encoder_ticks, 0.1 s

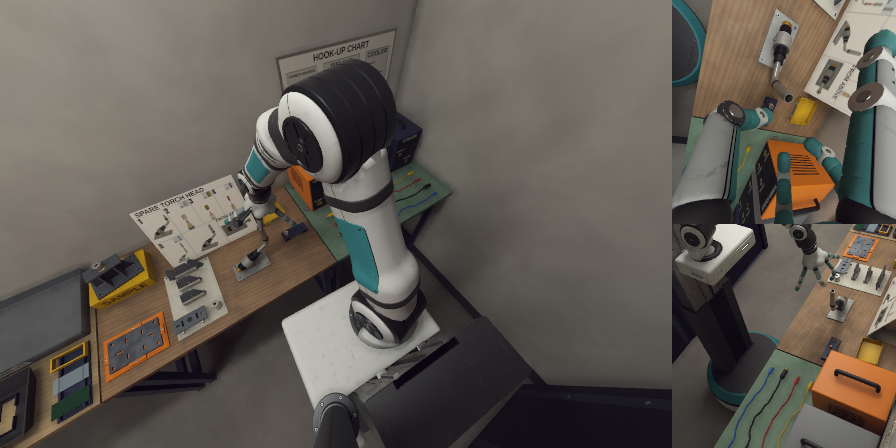R joints -17 18 122 0 22 42, 556 150 343, 30 9 -95, 87 -43 24, 53, tips 0 -34 146, 112 -36 130, 20 28 147, -20 27 146, -112 -36 130. Torso joints 892. Base. Camera 4 153 1006, 49 -27 -83, -48 -88 0
1858,2249,3431,2047,2303,2521,53,0,-34,146,112,-36,130,20,28,147,-20,27,146,-112,-36,130,892,0,0,2048

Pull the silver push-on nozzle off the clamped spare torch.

1843,2318,3345,2047,2374,2477,53,0,-34,147,114,-37,129,20,28,147,-21,28,147,-114,-37,129,892,0,0,2048
